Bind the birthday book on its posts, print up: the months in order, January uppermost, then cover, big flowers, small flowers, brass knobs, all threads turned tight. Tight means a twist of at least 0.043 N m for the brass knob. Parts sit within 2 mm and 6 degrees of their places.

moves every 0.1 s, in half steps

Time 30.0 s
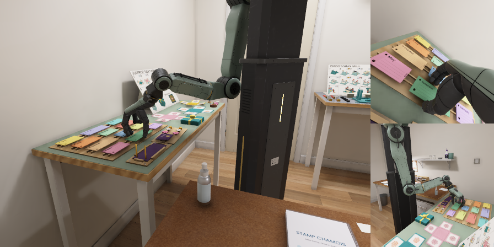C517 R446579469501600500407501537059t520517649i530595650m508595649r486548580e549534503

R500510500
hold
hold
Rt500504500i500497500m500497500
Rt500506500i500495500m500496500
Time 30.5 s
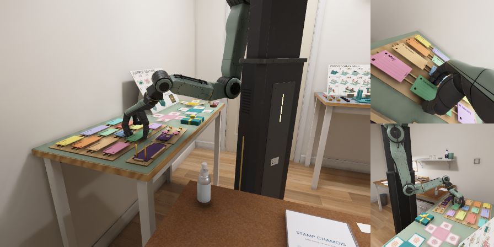C517 R446580469500600500407500537057t520518649i530594650m508595649r486548580e550534503

Rm500496500
Rt500501500i500495500m500496500
Rt500503500i500499500m501500500
Rt500507499i500498500m500498500r500500497
Rt501512498i500496499m500497499r500500496
hold
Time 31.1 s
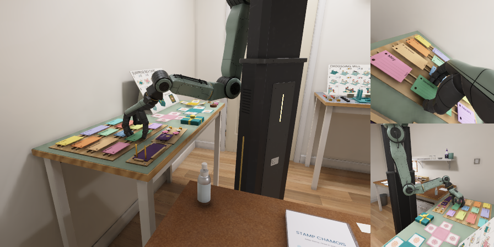C517 R446580469500600500407500537052t520521649i530592650m508592650r486548577e549534503

R501494502i500494499m500495499r500500496
R500474500
R504454492r500500497
R514440481r500501497
R525444461
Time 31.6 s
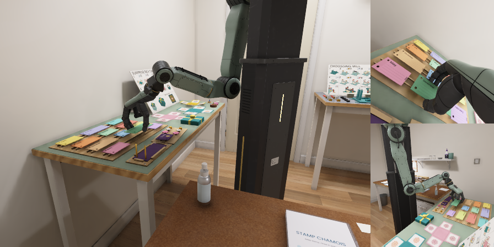C517 R448569466500600500407500537051t520521648i531592650m508592650r486549572e549534503

R539462437r500501497
R548478421
R553486415r500501497
R553488415
R551490419
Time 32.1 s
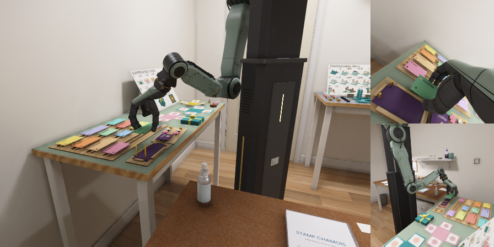C517 R461563444500600500407500537051t520521648i531592650m508592650r486550568e548533497

R541500436t501510499r500502499
R526514460
R513516479
hold
hold
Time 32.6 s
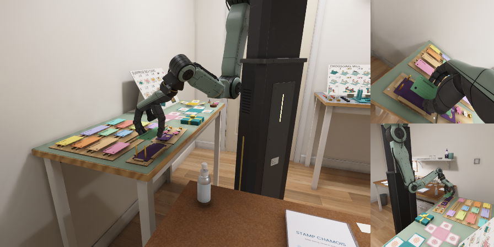C517 R467566436500600500407500537051t520521648i531592650m508592650r486552567e548533493

hold
R496500483500498500500
R491502465
R490504461503498501500
R492504467
